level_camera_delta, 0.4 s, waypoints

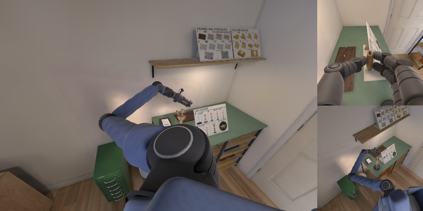R 285 507 850, 84 51 17, 19 2 -98, 11, tips 0 -18 176, 15 14 178, -15 17 178. Base. Head -72 32. Camera 857, 0 54 84, 100 0 0

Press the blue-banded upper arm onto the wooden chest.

R500460400501510506489t500517494i500489496m500486495 B500500500 E502500
